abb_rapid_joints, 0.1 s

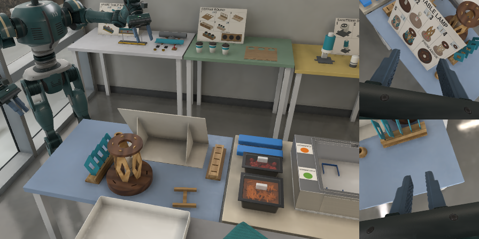R joints 46 50 -26 81 -109 73 -20, 610 -362 314, 55 32 -77, 50 -87 -1, 21. L joints 88 26 -44 55 -123 84 3, 710 252 513, 62 -17 -77, -26 -97 1, 58. Torso joints 493. Base. Camera 1965 -636 1055, -62 55 -56, 67 74 -2
T_ROB_R: MoveAbsJ [46.4,49.7,-25.5,80.9,-109.1,73.3,-19.8], vmax, fine, tool0;
T_ROB_R: g_MoveTo 20.5;
T_ROB_L: MoveAbsJ [88.1,26.0,-44.5,55.3,-123.0,84.1,3.3], vmax, fine, tool0;
T_ROB_L: g_MoveTo 57.8;
Set_torso [493.4];
Set_base [0.0,0.0,0.0];

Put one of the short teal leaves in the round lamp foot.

T_ROB_R: MoveAbsJ [46.5,49.6,-25.6,80.9,-109.2,73.3,-19.8], vmax, fine, tool0;
T_ROB_L: MoveAbsJ [88.1,26.0,-44.5,55.1,-123.0,84.0,3.2], vmax, fine, tool0;
Set_base [10.3,-25.6,1.9];
